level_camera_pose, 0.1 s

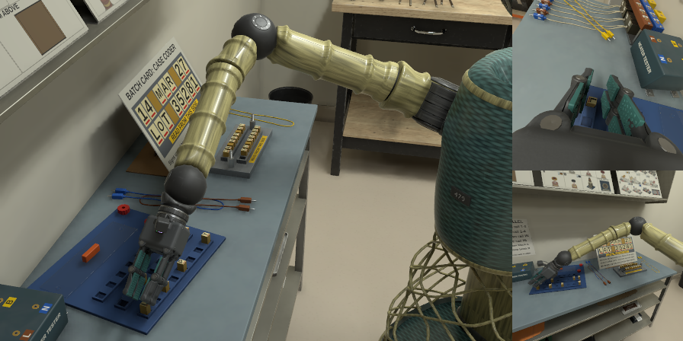R -217 868 954, -33 60 -72, -91 0 42, 26. Base. Camera 939, 0 52 85, 100 -1 0
R446717488467560428409500542026 B500500500

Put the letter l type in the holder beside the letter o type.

R446720489466560427409500542026
